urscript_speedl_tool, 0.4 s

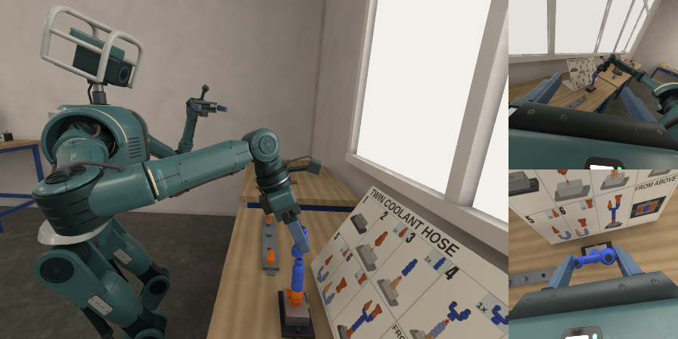R 105 251 449, 45 89 -1, -3 0 -100, 71. L -177 -6 1035, 56 7 -83, -83 -4 -56, 110. Base. Camera 455, 1 24 97, 100 -3 0

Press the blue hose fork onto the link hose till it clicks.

speedl(in_tool([-0.008, -0.003, 0.044, -0.01, 0.00, 0.02]), a=5) # right
rq_move(112) # right
speedl(in_tool([0.000, 0.000, 0.000, 0.00, 0.00, 0.00]), a=5) # left
rq_move(0) # left
set_base([0.000, 0.000, 0.000])
